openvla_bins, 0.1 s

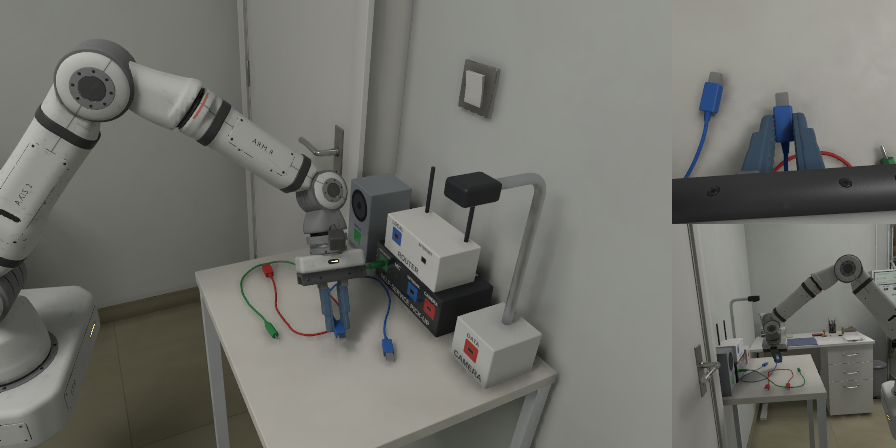R 2 168 856, 12 99 0, -95 12 -28, 16. Camera 605, 4 -87 -48

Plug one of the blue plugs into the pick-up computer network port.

129 125 128 129 115 121 1
